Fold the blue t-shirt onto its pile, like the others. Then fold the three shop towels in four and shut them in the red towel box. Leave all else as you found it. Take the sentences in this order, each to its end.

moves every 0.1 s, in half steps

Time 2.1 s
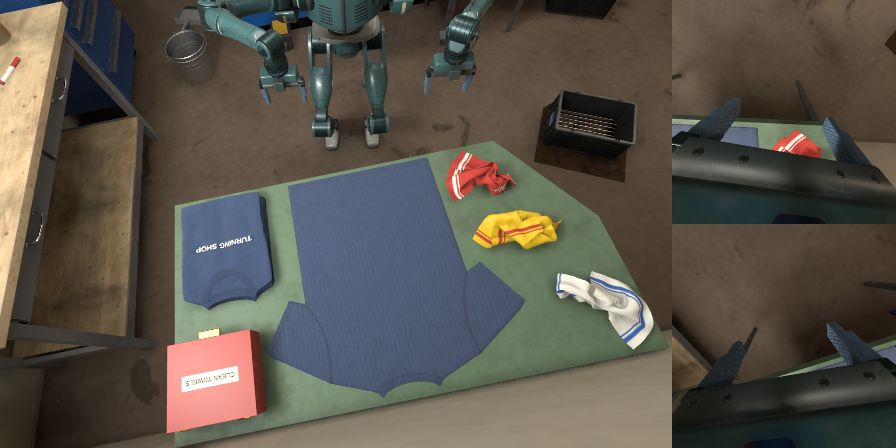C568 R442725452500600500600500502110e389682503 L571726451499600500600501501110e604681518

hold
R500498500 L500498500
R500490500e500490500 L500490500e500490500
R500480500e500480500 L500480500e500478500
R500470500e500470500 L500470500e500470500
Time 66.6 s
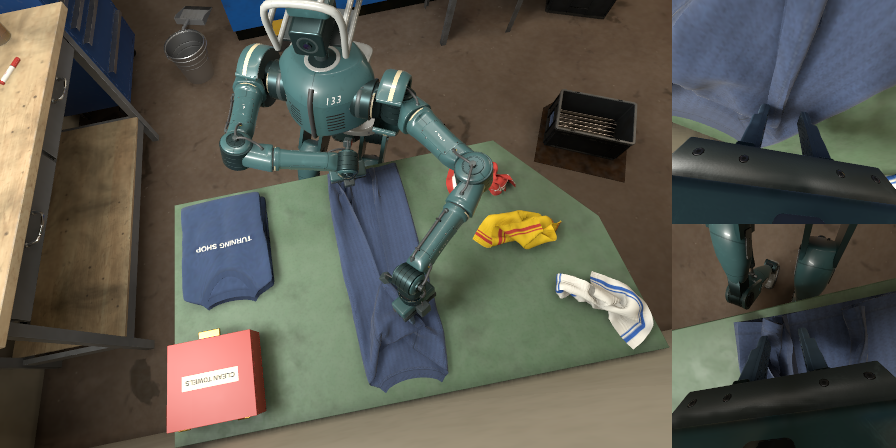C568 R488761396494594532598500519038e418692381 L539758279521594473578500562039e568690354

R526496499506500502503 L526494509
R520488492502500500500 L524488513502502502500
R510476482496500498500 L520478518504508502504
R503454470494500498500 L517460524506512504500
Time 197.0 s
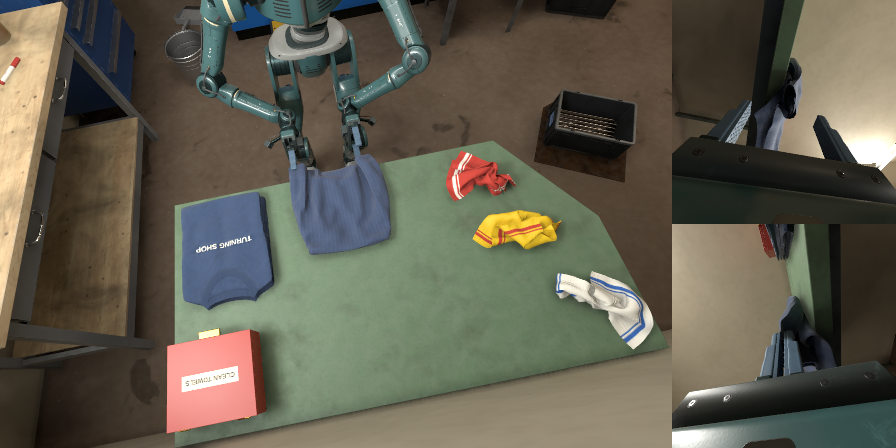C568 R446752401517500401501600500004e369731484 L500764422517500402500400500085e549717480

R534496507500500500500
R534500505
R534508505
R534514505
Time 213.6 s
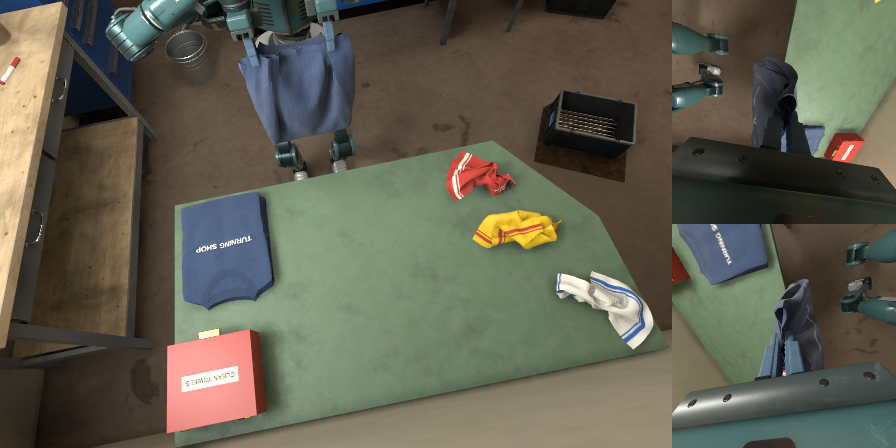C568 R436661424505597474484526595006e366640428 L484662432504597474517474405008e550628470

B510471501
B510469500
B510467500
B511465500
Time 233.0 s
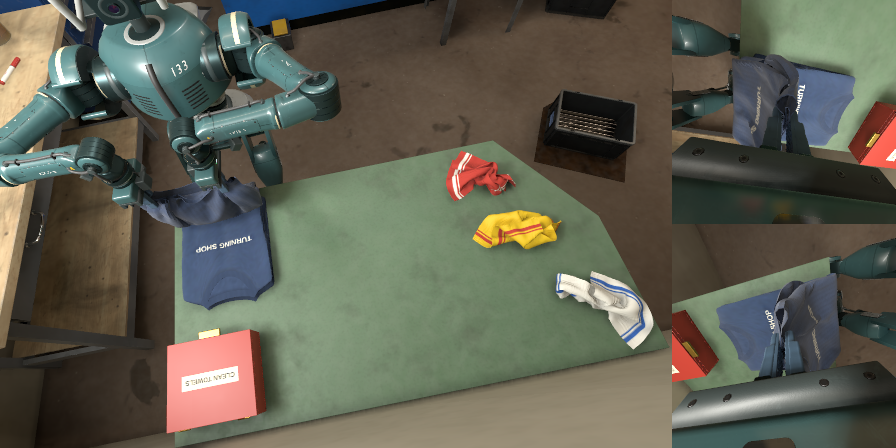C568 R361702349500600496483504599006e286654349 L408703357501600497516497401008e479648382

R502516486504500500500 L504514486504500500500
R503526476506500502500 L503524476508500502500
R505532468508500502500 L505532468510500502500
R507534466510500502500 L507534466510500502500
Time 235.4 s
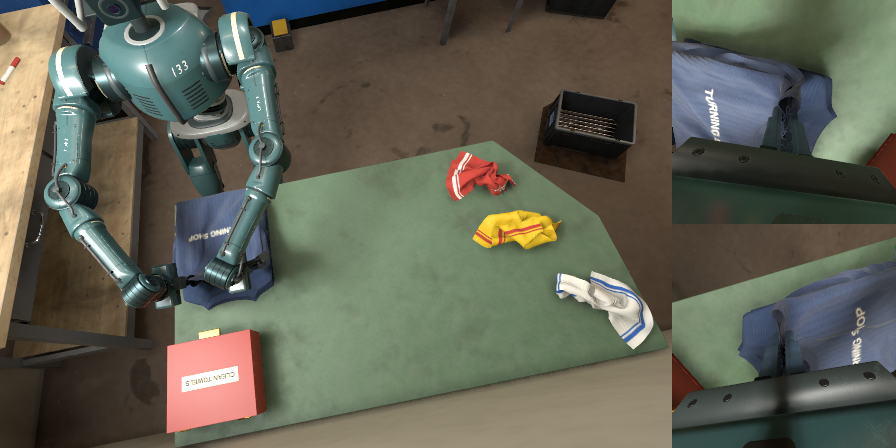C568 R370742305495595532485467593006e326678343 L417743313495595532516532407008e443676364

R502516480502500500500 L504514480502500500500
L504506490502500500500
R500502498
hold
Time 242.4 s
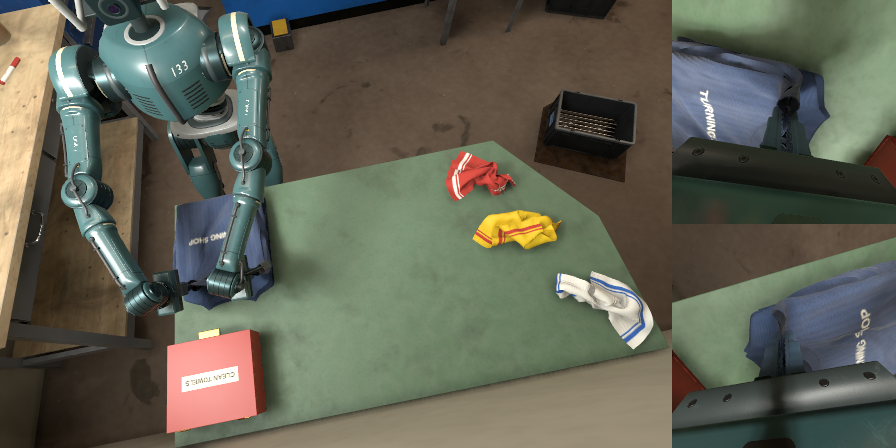C568 R370744301495594534484466593006e332679344 L418746310495594534516534407008e433678363

R500502500500500500509
L500500500500500500500
R500502498498500500510 L500502500498500500507
R500500496496500500508 L502502498496500500500
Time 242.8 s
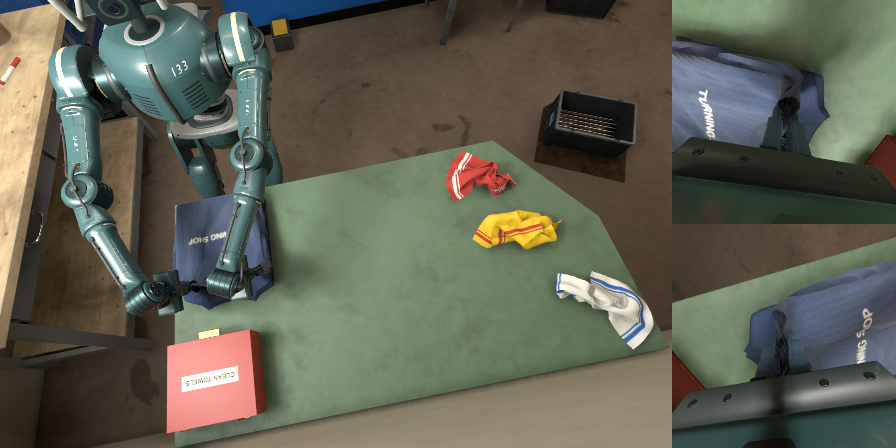C568 R370745301495594533484467593016e332679344 L418746310495594533516533407008e435678363

R502500494494500500508 L502500496494500500517
R502502492494500498500 L500500494494500500500
R502502492494500498515 L500502492494500498511
R502500490 L502502490494500498500
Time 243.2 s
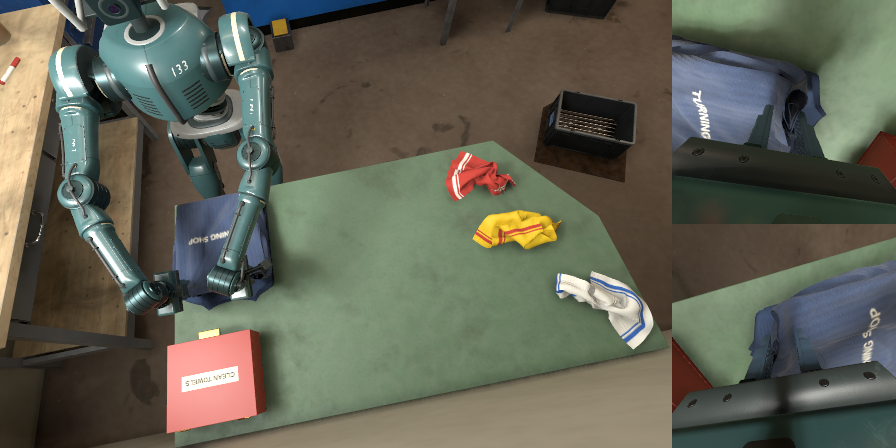C568 R370745300495595529484470594029e330679344 L418746309495595529516530406029e438677364

R502500488494500500508 L504500488494500500508
R504496484490500498500 L504498484492500498500
R504492478488500498503 L504492478490500498503
R505478470486500496500 L503478470486500498500
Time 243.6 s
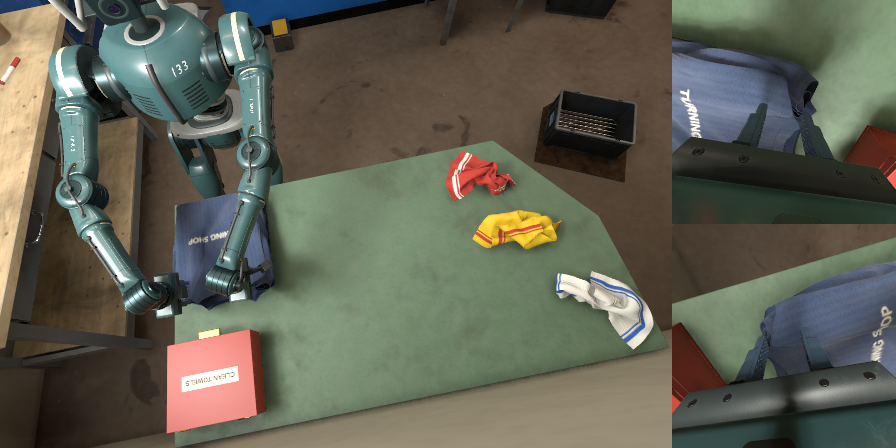C568 R371744297496597524484476596044e330678344 L419746305496597524516524404044e438677364

R507466466482500496500 L505466466482500496500
R503460474484500498500 L505462476484500496500
R502460490488500498500 L502462492488500498500
R500460496490500498500e468470493 L502460498490500498500e540466505
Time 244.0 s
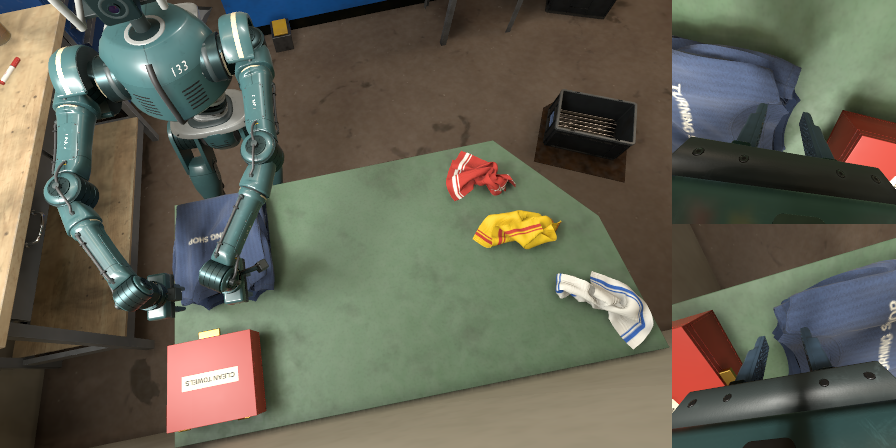C568 R372737291498599512484487598044e326673343 L420739300498599513516513402044e444671364

R500460500492500498500 L500460502492500498500
R500458502492500498500 L500458504492500500500
R500454504492500498500 L500456506492500500500
R500452510492500498500 L498454510492500498500
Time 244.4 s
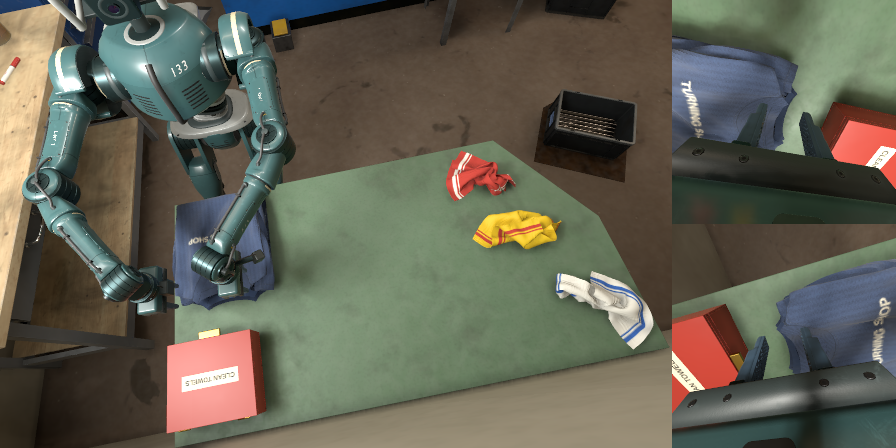C568 R372727292499600505484495599044e319667342 L420728300499600505516505401044e451665365

R498452512492500498500 L496454514492500498500
R496462512 L498462512494500498500
R498474510498500500500 L500474510
R500488504498500500500 L500488506
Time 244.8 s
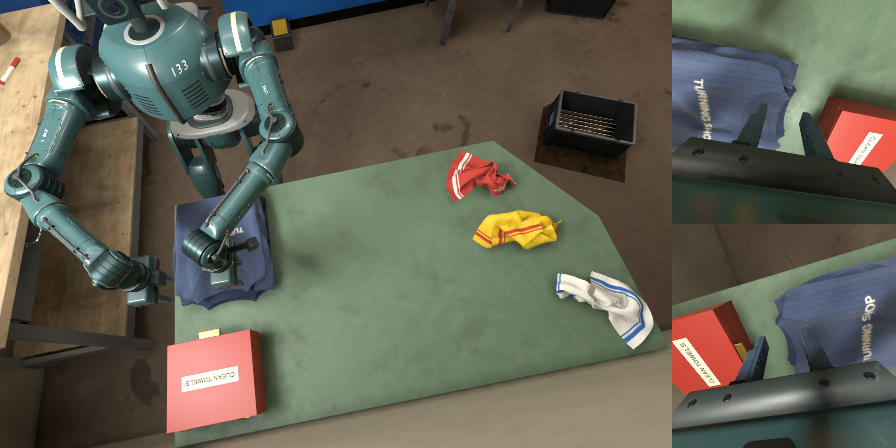C568 R371719294500600501484499599044e314663342 L419720303500600500516500401044e457660367

R500496500 L500498502500500500500
R500500500
L500500500
hold
B500501500
B500503500
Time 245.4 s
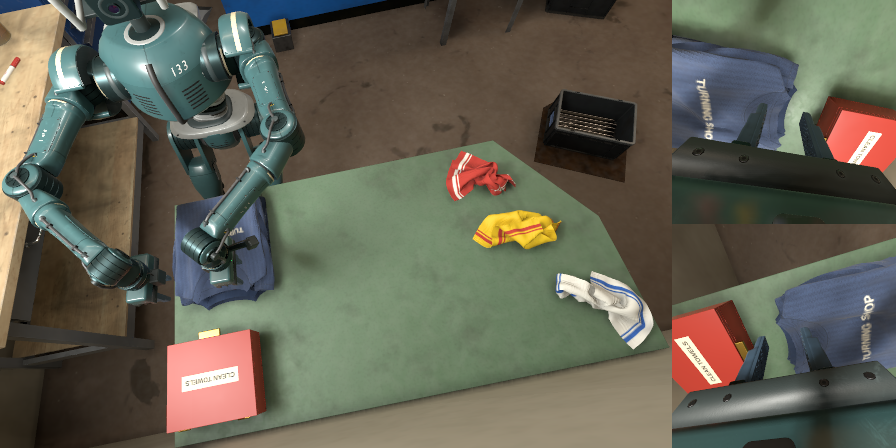C568 R371718294500600500484500599044e313662342 L419719303500600500516500401044e457659367

B500505500
B500507500
B500510500
B500512500
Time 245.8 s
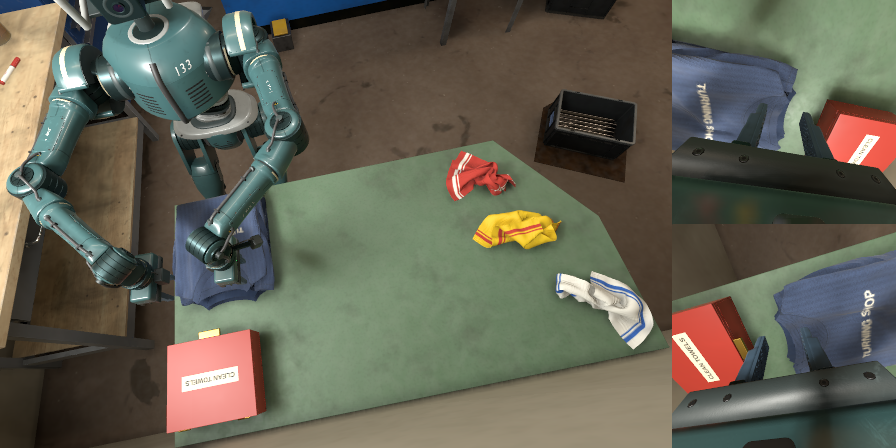C568 R374718295500600500484500599044e316662342 L422719303500600500516500401044e460659368

B500514500
B499515500
B499517500
B500519500
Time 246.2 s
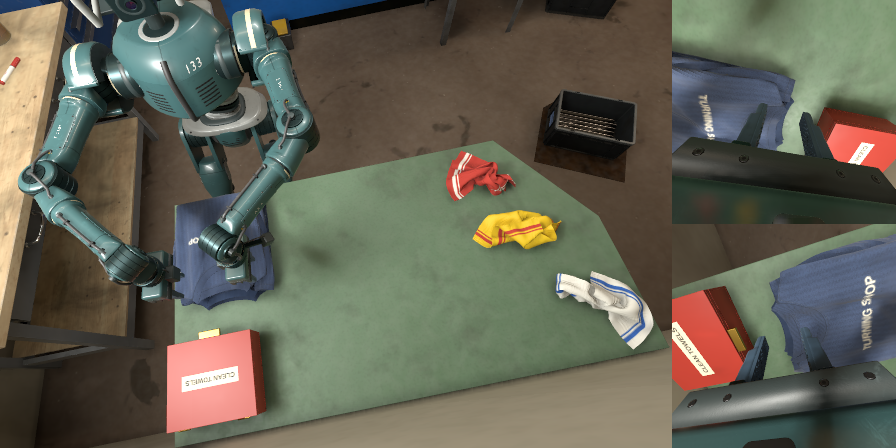C568 R381718296500600500484500599044e323662344 L429719305500600500516500401044e467659369

B500521500
B500523500
B499525500
B499526499
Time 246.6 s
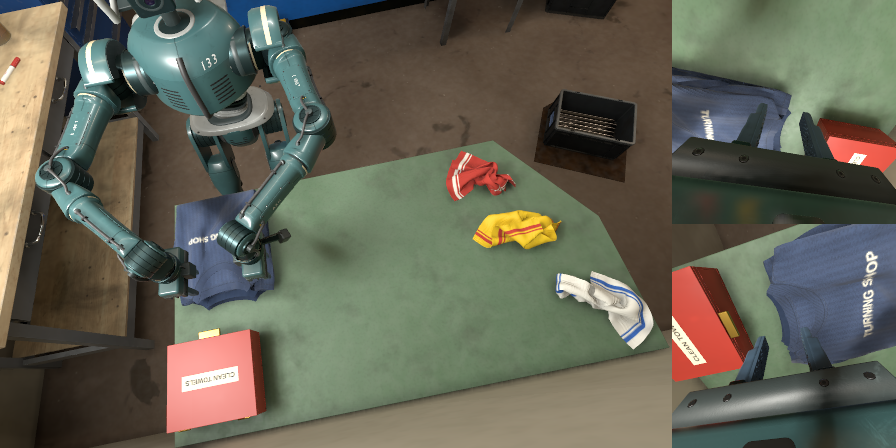C568 R391718298500600500484500599044e333662346 L439719307500600500516500401044e477659371

B500528499
B500530500
B499531500
B499532500
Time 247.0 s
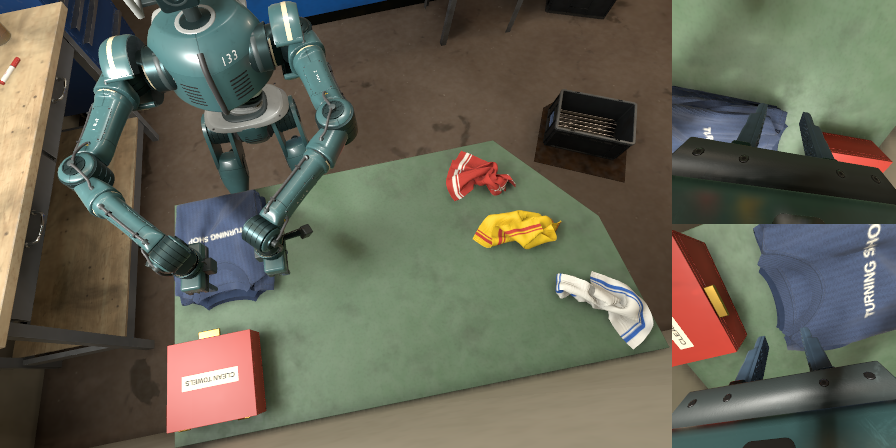C568 R402718300500600500484500599044e345662348 L450719309500600500516500401044e489659374

B500533500
B500534500
B499535500
B499537500
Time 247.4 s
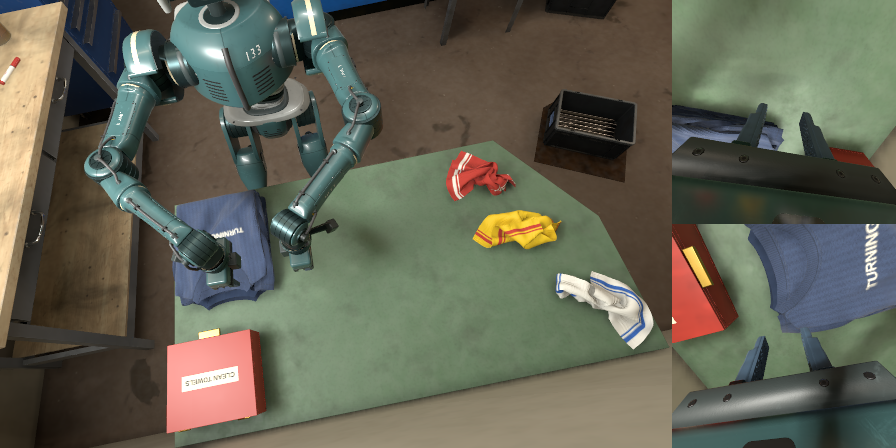C568 R418718304500600500484500599044e360662351 L466719312500600500516500401044e504659376

B499538500
B499538500
B499538500
B500539499
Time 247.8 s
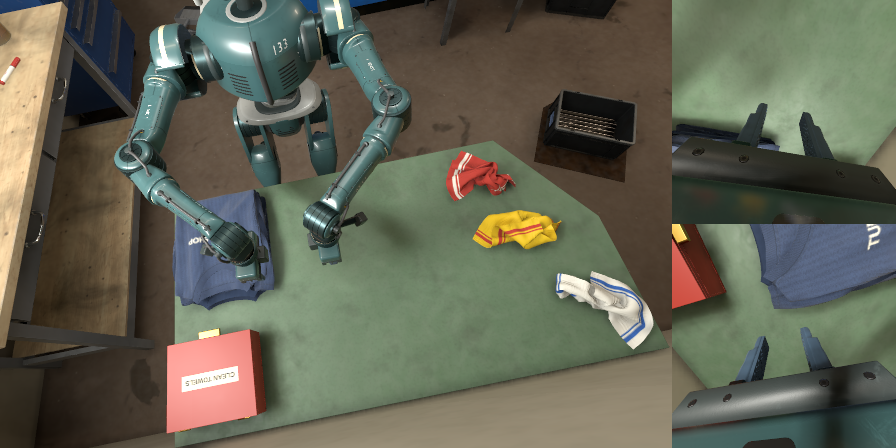C568 R435718307500600500484500599044e377662355 L482719316500600500516500401044e521659380

B500540499
B499540500
B499539500
B499539500
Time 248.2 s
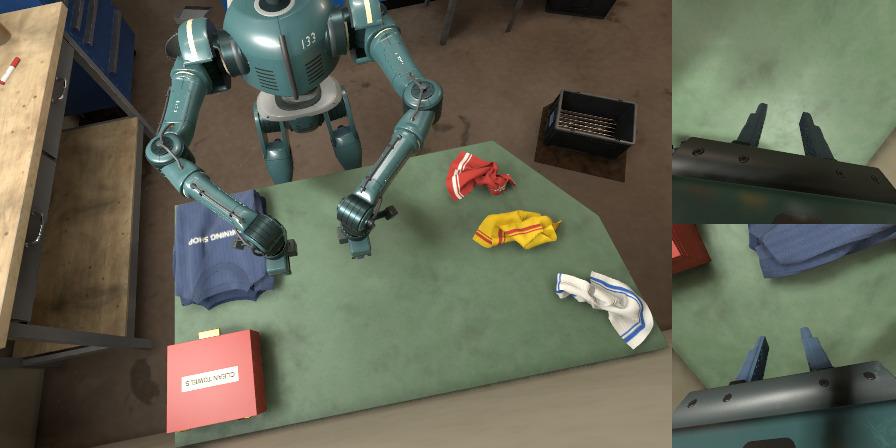C568 R452718311500600500484500599044e394662358 L500719319500600500516500401044e538659383

B499540500
B500540500
B500539500
B499539500
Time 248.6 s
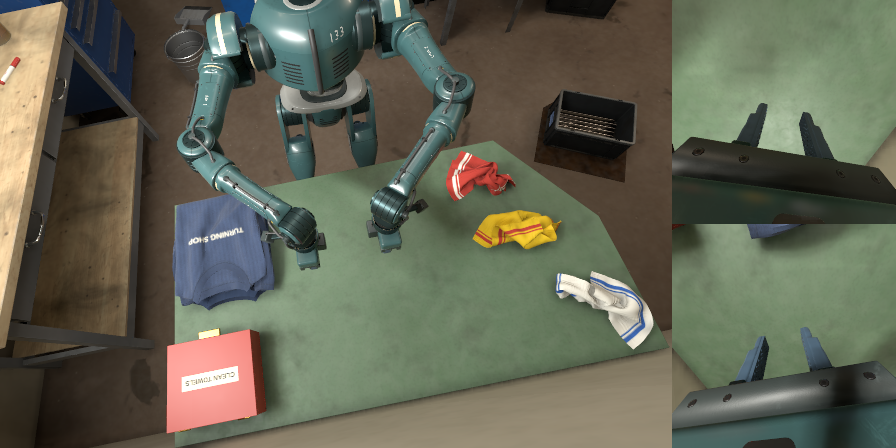C568 R469718314499600500484500599044e411662361 L517719322500600500516500401044e555659386

B499538499
B499538499
B500537500
B500536500
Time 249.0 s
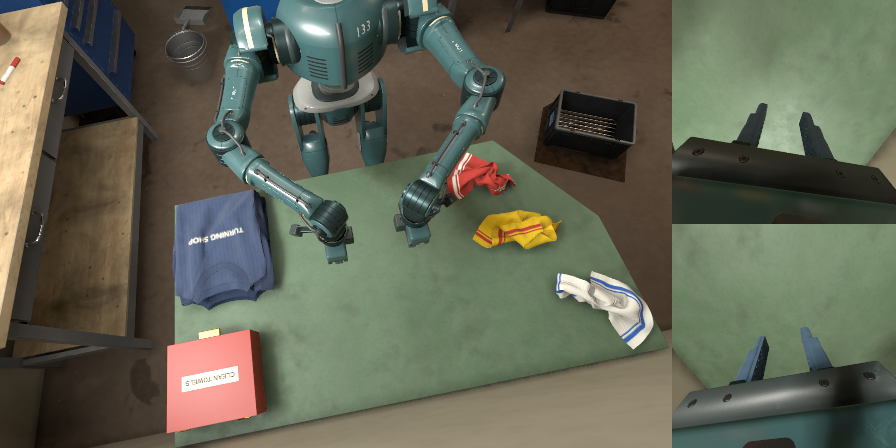C568 R485718317500600500484500599044e428662365 L533719325500600500516500401044e572659390

B499535500
B499534500
B499533500
B500532500
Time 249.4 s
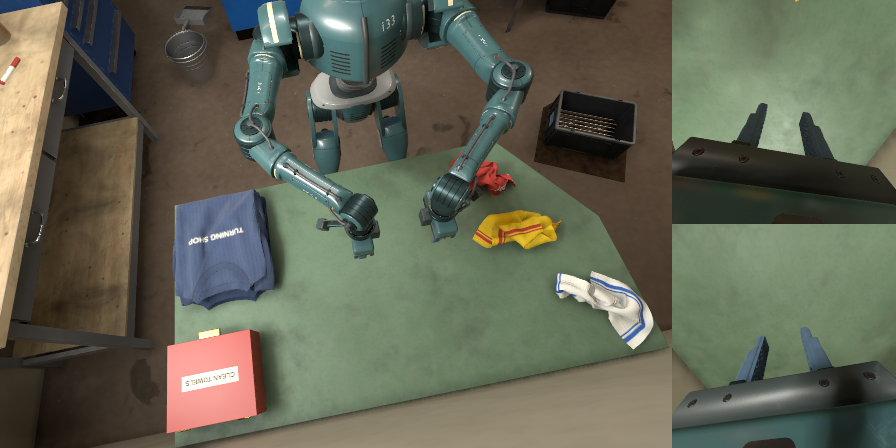C568 R500718320500600500484500599044e442662368 L548719328500600500516500401044e586659393

B500531500
B499529500
B499527500
B500526500
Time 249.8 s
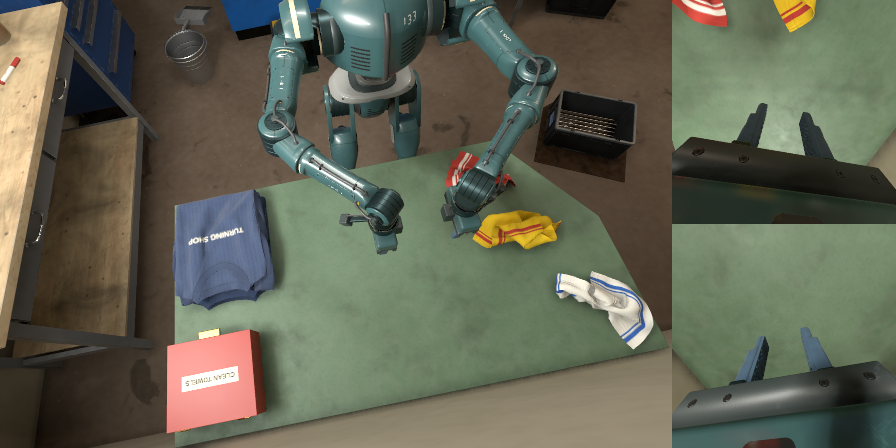C568 R513718323499600500484500599044e455662370 L561719331500600500516500401044e599659395

B500524499
B500522499
B499520500
B499519500
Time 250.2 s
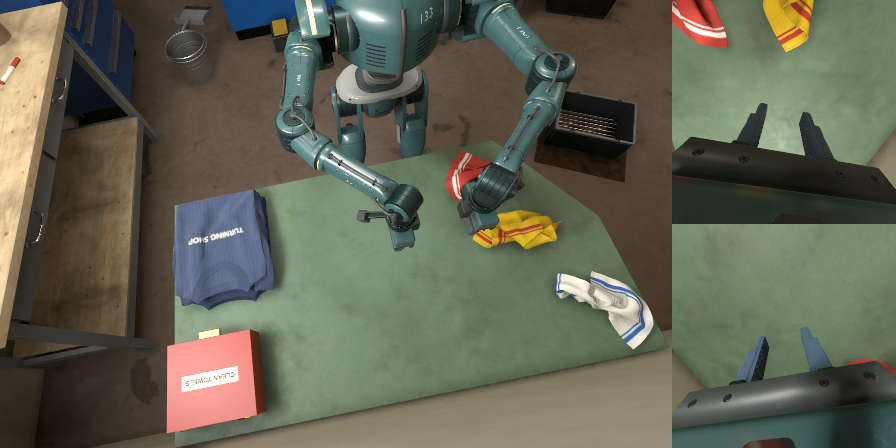C568 R522718324500600500484500599044e465662372 L570719332500600500516500401044e609659397

B500517500
B500515500
B500513500
B500511500
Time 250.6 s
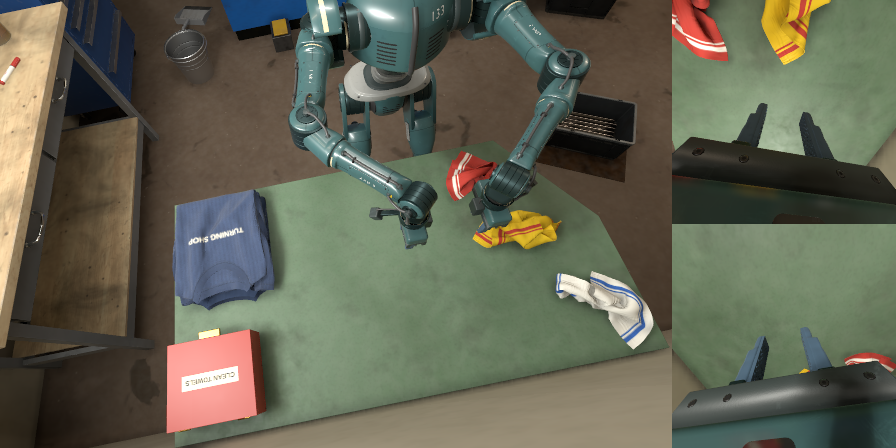C568 R530718326500600500484500599044e472662374 L577719334500600500516500401044e616659398

B500509500
B500507500
B500505500
hold
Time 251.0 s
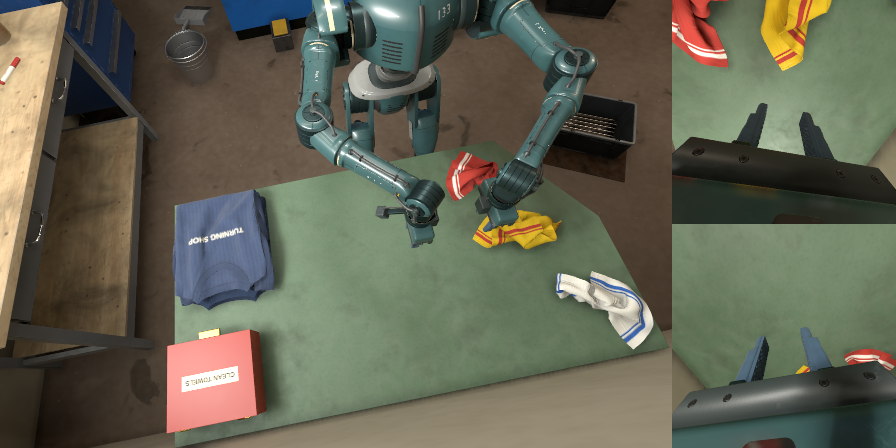C568 R533718326500600500484500599044e475662374 L581719335500600500516500401044e619659399

hold
hold
R504500504500494500500 L508500518500496500500
R508500510500484500500 L521502540500490500500
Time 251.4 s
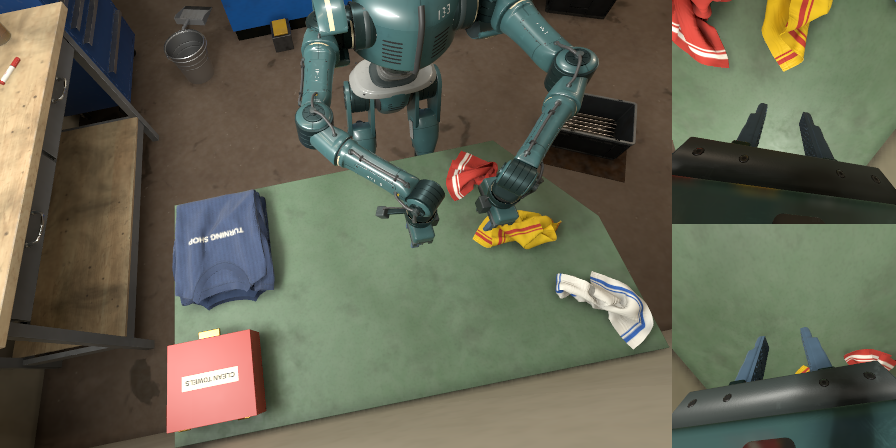C568 R533718327500600500483500598044e475662374 L581719336500600500517500401044e621659399

R516502518500474500500 L533502561500484500500
R520504522500468500500 L542504579500480500497
R525506525500466500500 L542506585500478500500
R527506527500464500497 L540508585500478500500e571490554
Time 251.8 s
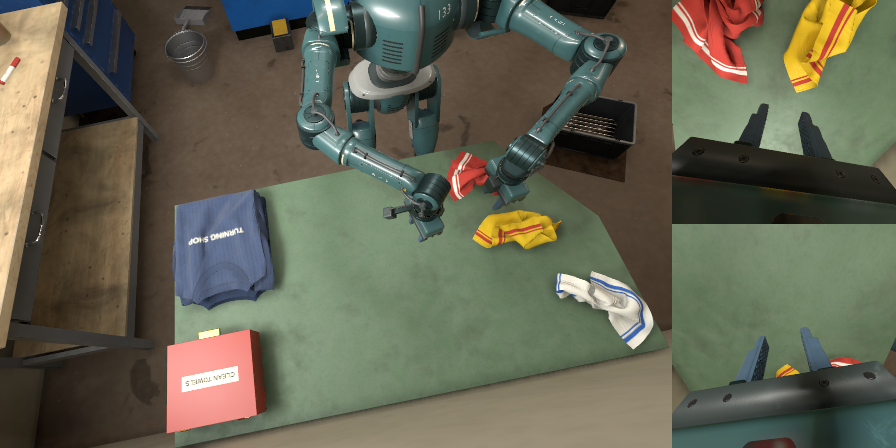C568 R537719331500600500461500592044e476663374 L589720352500600499531499405041e638659409

R529508529500464500500 L536508583502478500500e563490555
R529510531500464500500 L532510581502478500500
R531512533500464500500 L526512577502476500500
R531514535500466500500 L520514574502476500500
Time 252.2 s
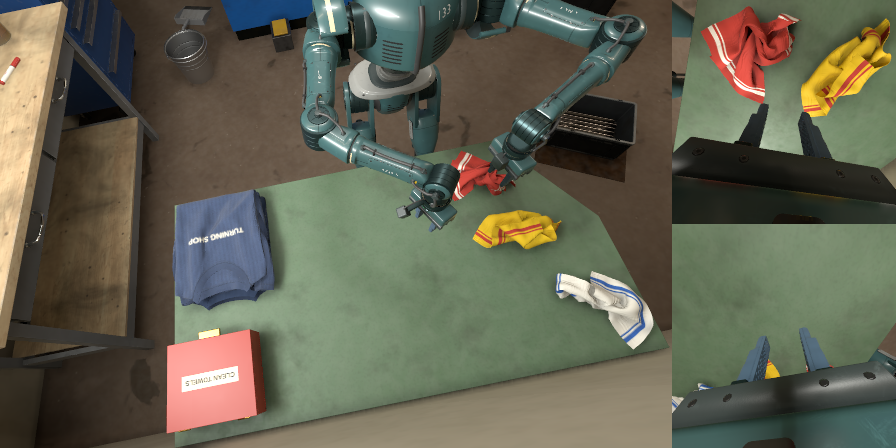C568 R544721338499600500437500578041e478665374 L596722370500600500547500412041e651658420

R533514535500466498500e512502500 L512514570500478500500
R535514537500464498500 L506514568500478500500
R537514539500464500500 L499514566502480500500
R537516541500464500497 L493518562502480500497
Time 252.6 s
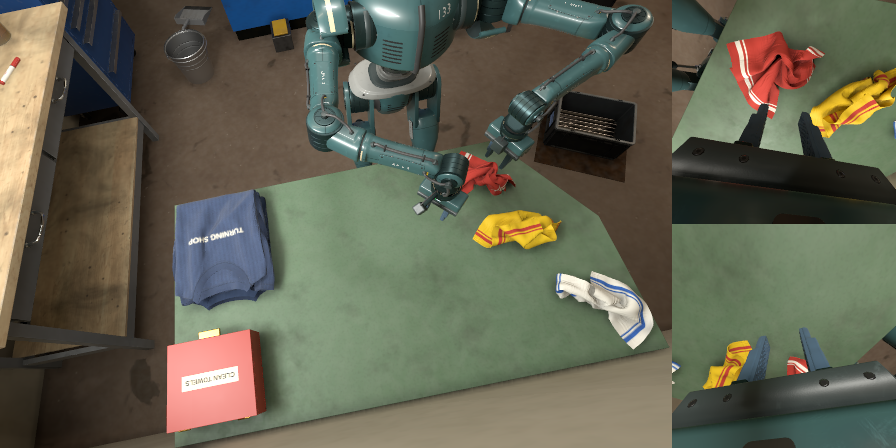C568 R551724346500600500418500558041e481666374 L598725385500600500561500421041e657660429

R539518543500464500497 L489520558500480500500
R541522545500466500500 L489522558500482500500
R545528549500466500500 L489524556500484500500
R547530551500464500500 L487528554500482502500
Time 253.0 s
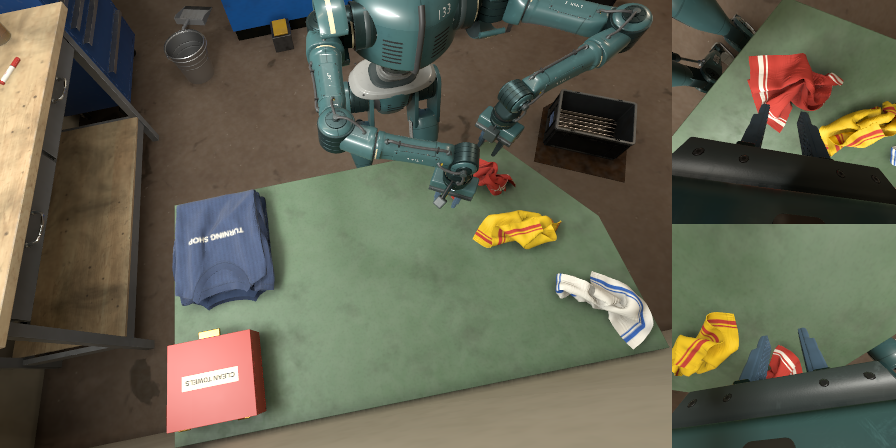C568 R560729356500600500406500534038e488669374 L595730398501600500571499430038e660663433

R549532553500464500500 L485530552500482502500e506510510
R551534555500464500500 L485532550502482500500
R553536557500464500500e548512511 L485532548502482500500
R553538557500466500500 L483534546500484500500
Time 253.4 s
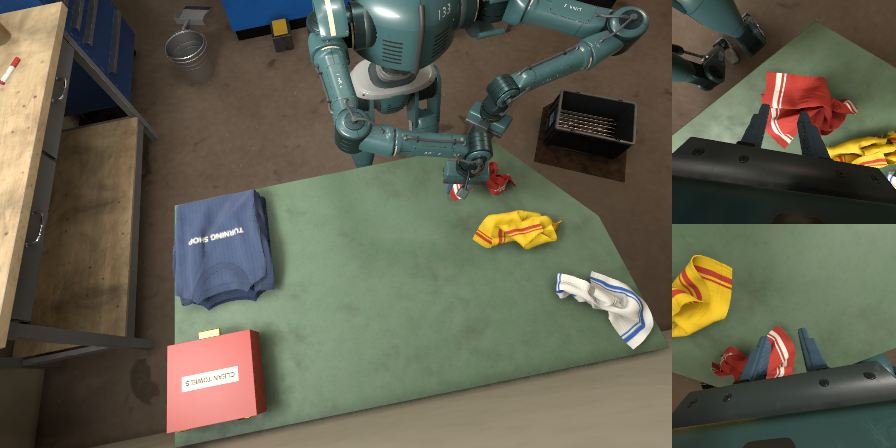C568 R571737368500600500400500506038e498672376 L592737409500600500581500441038e661666434

R543528545500474500500 L485528536500488500500
R529520531500482498500 L486518522500490500500
R512510516 L492508512
R504502504500498500500 L498502504
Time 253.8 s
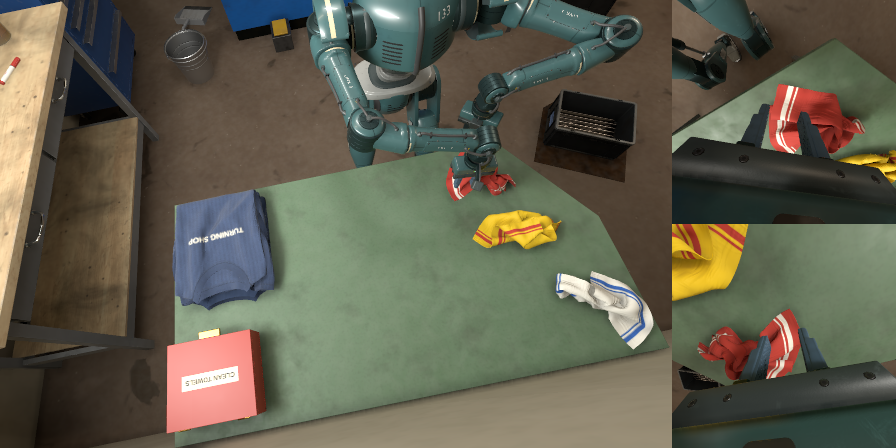C568 R578742376500600500400500492038e504675379 L589742415500600500585500447038e660670433

R500500500
R500500500
hold
hold
R498512502500496500500 L500512500
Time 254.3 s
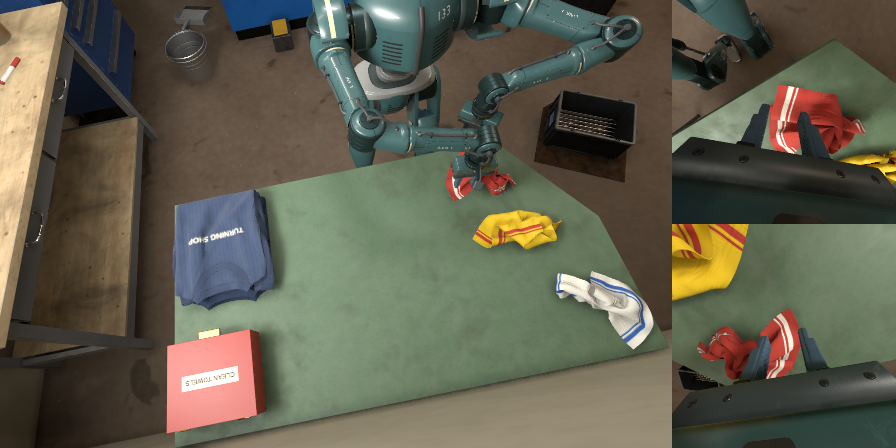C568 R578742376500600500400500491038e504675379 L589742415500600500585500447038e660670433

R498526502500490500500 L502526500500498500500e498506498
R496540502500484500500 L502542500
R496548502500480500500 L502552500500498502500
R496550502500478500500 L502550500500496502500
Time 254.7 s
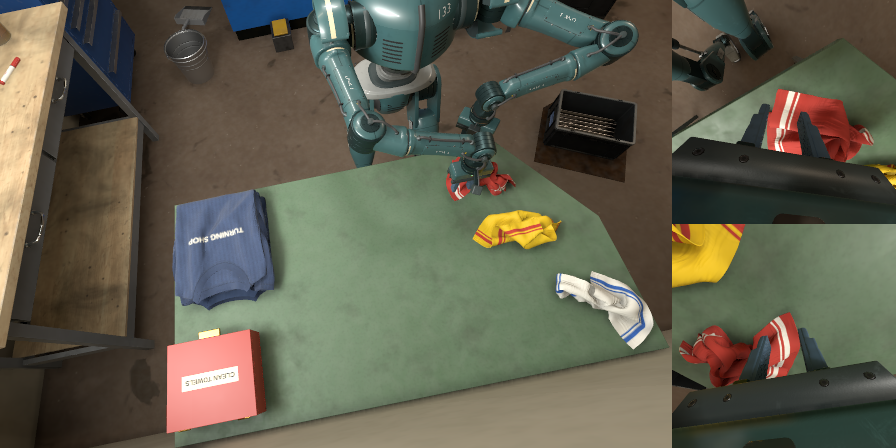C568 R577750376500600500402500480038e504679379 L590750415500600500585500448038e659673433

R498542502500478500500 L502544500500496500500
R498538500500486500500 L500538500
R500532500500494500500 L500532500
R498528500 L500528500
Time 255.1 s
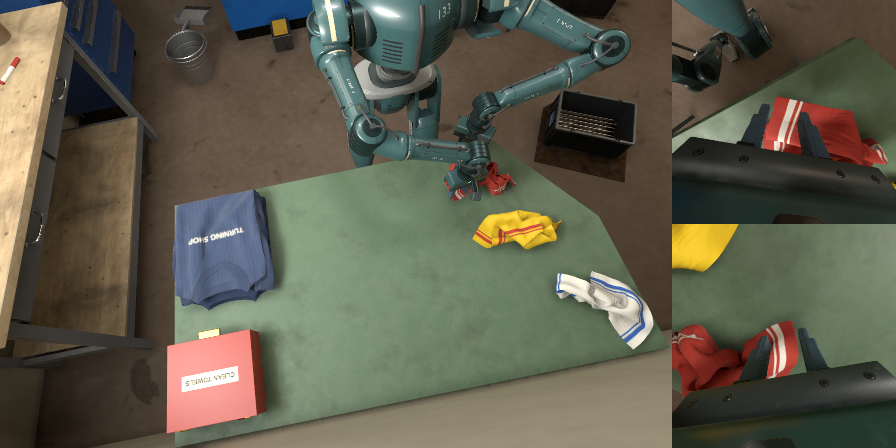C568 R577758376500600500405500470038e505683381 L590758415500600500586500449038e658678432

R498524500 L500524500
R500518500 L500518500
R500510500 L500510498498498500500
R500504500
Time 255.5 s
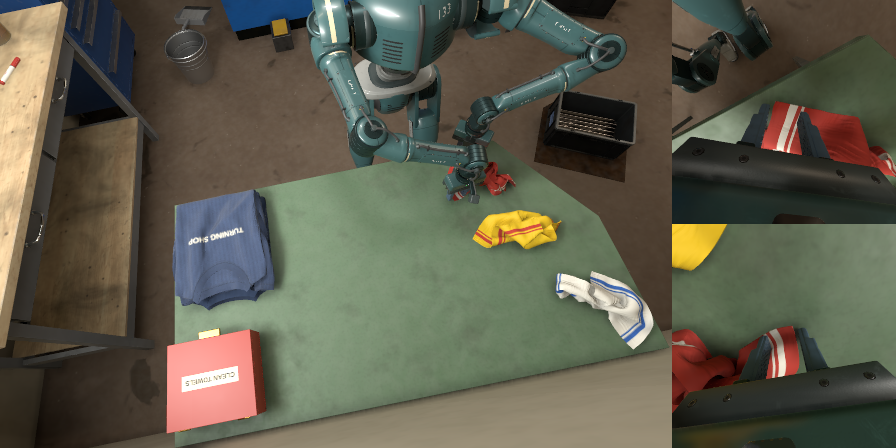C568 R577762376500600500405500469038e506686382 L590763415500600500587500450038e657680432

hold
hold
R500504500 L500504500
R500506500 L500506500
hold
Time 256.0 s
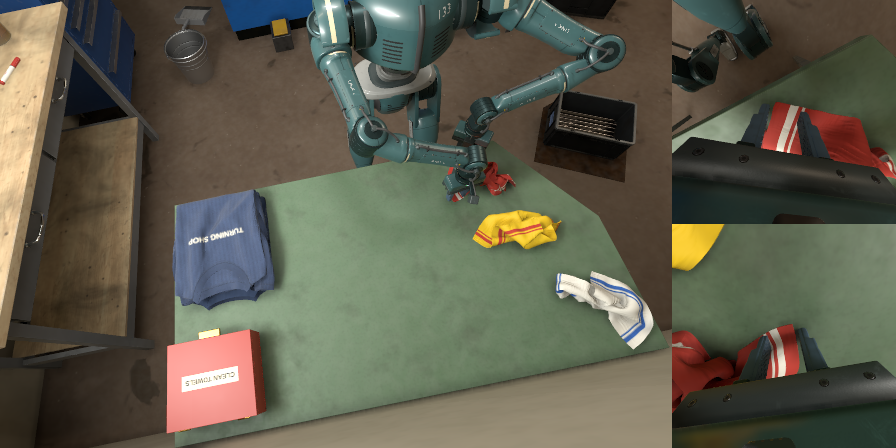C568 R577763376500600500405500470038e506686382 L590764415500600500587500450038e657681432

L500502500
hold
R500502500
hold
R500504500 L500502500
R500508500 L500506500
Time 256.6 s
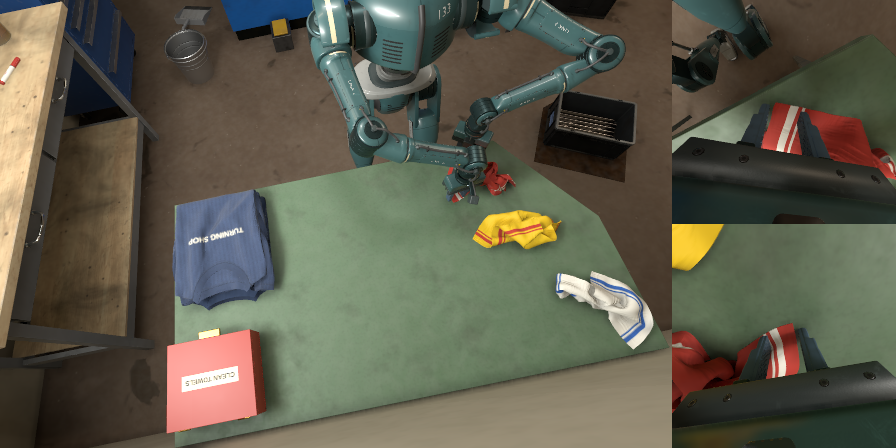C568 R577763376500600500405500470038e506686382 L590764415500600500587500450038e657681432

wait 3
L500504500
hold
hold
R502508502500500500494 L502504498502500502493
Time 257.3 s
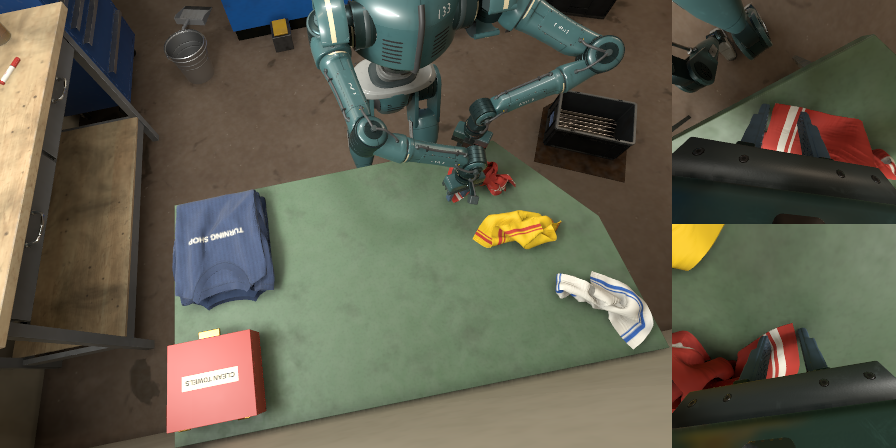C568 R577763376500600500405500470038e506686382 L590765415501600499587499450038e657681432

R504508502500500500488 L504504498502500502487
R504508502 L506504496
R502508500500500502490 L504506498500500500490
R502508502500500502490 L504506498
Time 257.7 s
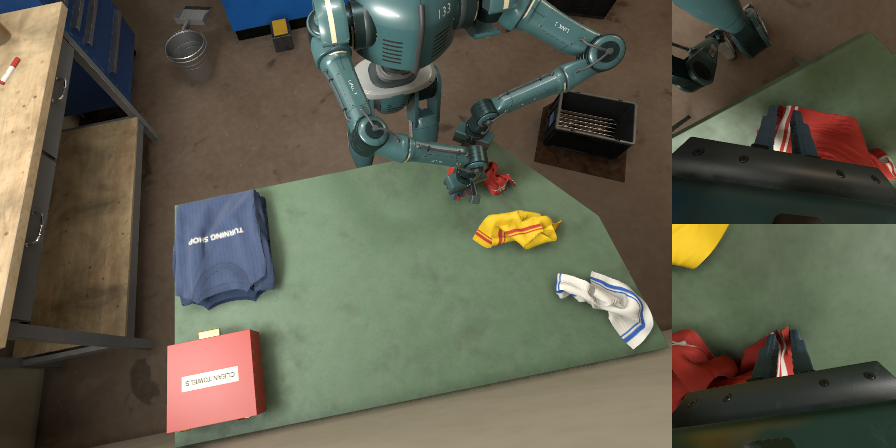C568 R578763377501600500405501469018e506687382 L591765414501600500587499450019e658681433

R502508502500500502494 L504504498502500502492
R502508502 L506504498
R502508502500500502494 L506506498500500500494
R504508502500500502494 L508506496500500500494
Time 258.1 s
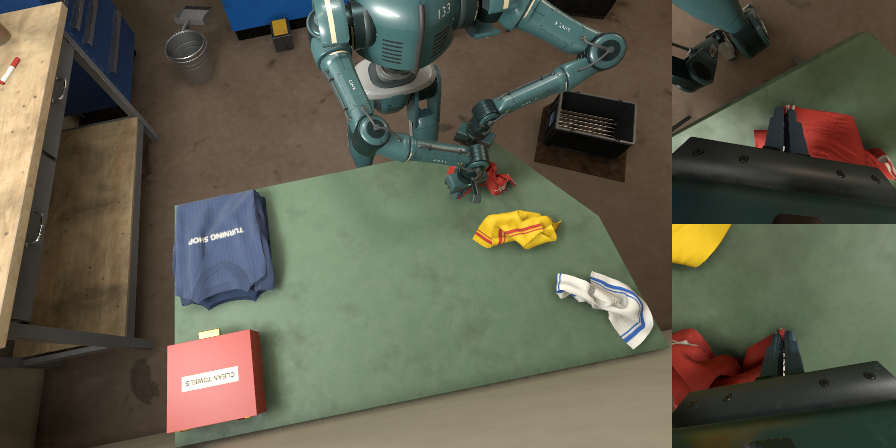C568 R579763377501600500405501469003e507687383 L592765414500600500586500450003e658680433

R504508502 L508506498e502494500
R504508502 L508506498
hold
hold
hold
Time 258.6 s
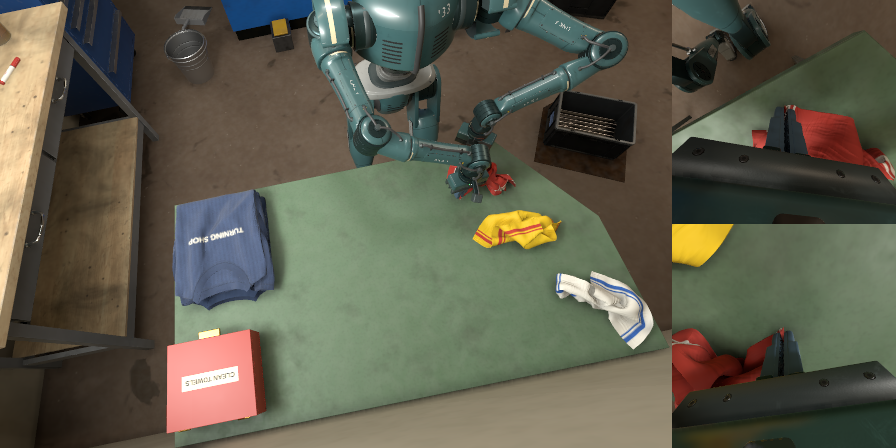C568 R580763377500600500405500469003e508687383 L592765414500600500586500450003e658679433

hold
R500504500500506500500 L502502500500498500500
R500500500500514500500 L502498500500496500500
R500492500500526500500 L502490500500494500500
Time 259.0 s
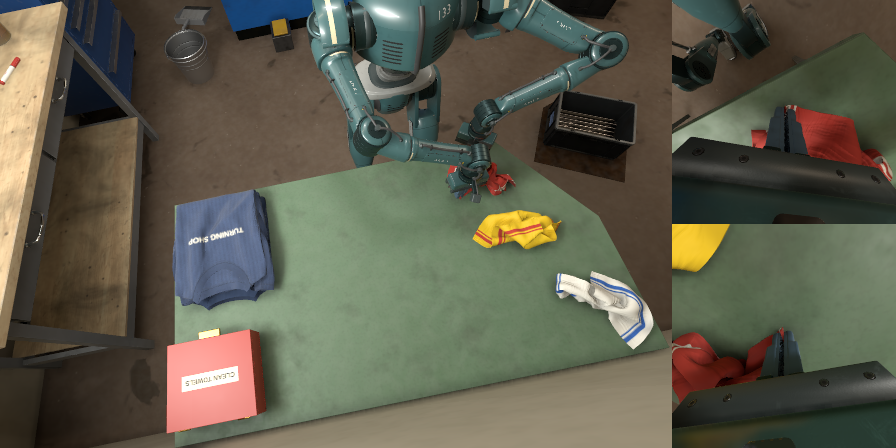C568 R580763377500600500403500477003e508687383 L593764414500600500587500451003e658679433

R498482498500534500500e498484494 L500480502500494500500
R496470496500536500500e494480492 L500470502500494500500
R496466494502536500500e492484492 L500466502500492500500
R496462494502536500500 L500462500500492500500
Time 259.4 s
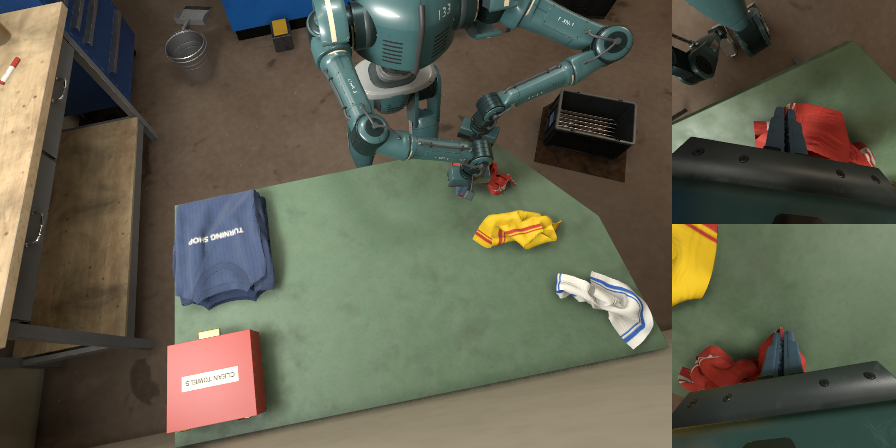C568 R579757376500600500400500504003e507684381 L593757414500600500590500456003e660677435

R494458494500536500500 L500458500500492500500
R492452492500536500500 L500454500500494500500
R490450492500536500500 L500452502500494500500
R490448492500532500500 L500448500500498498500
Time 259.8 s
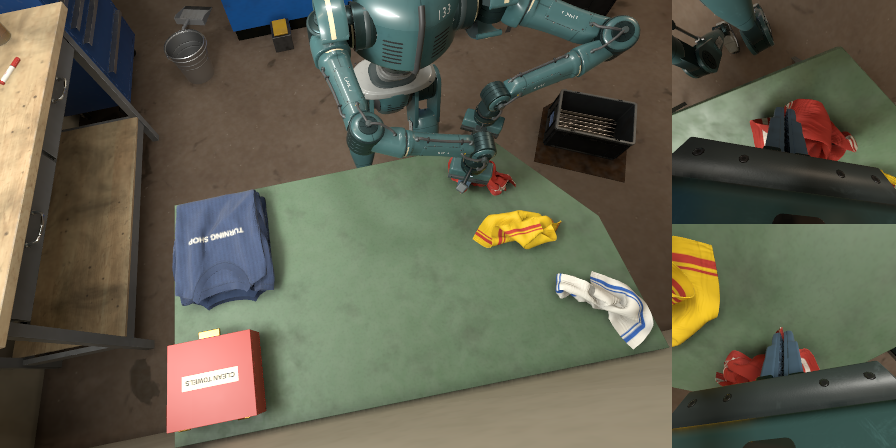C568 R577746375500600500405500531003e503679379 L593747414500600500592500461003e661672437

R488444490500530500500 L500444498500504498500
R480434486502528500500e476460487 L502436494502512500500
R470424483502524500500 L502426488502520500500
R459414477500522502500 L502414480500524500500
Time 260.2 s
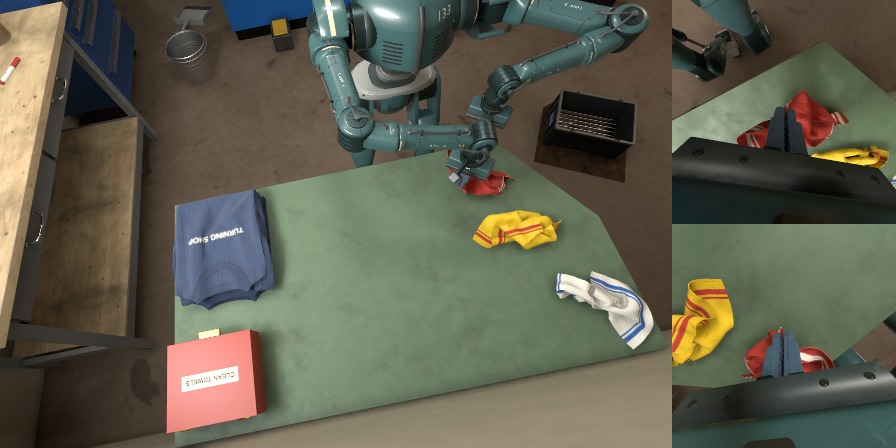C568 R572730372500600500413500549003e498671376 L593731412500600500587500450003e662666437

R453408475500522500500 L501408474500524500500e496444498
R449406473500522500500 L501408470502522498500
R445408471502522500500 L499410468502522498500
R445416469502524502500 L497418464500524500500
